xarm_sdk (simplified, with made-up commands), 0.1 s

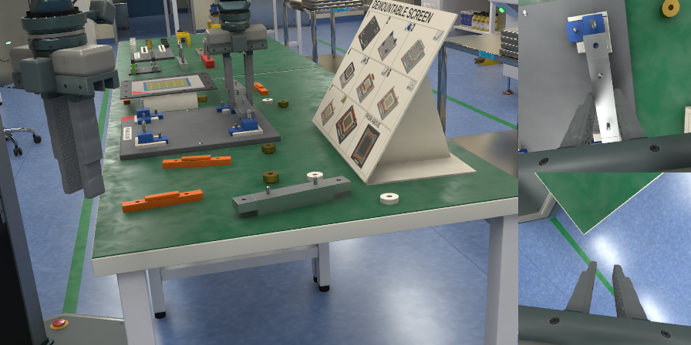R 481 -449 129, 0 0 -100, 94 -33 0, 26. L 457 277 57, -3 7 -100, 90 44 0, 29. Base. Camera 896 -1096 385, -27 90 -33, 96 26 -7
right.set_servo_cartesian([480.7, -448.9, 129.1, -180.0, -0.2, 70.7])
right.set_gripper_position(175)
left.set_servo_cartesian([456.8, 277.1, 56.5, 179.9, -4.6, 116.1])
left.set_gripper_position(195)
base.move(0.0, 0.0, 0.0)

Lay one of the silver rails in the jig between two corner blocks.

right.set_servo_cartesian([480.6, -448.9, 129.1, -180.0, -0.1, 70.7])
left.set_servo_cartesian([457.4, 274.7, 48.9, 180.0, -4.6, 116.1])
left.set_gripper_position(0)
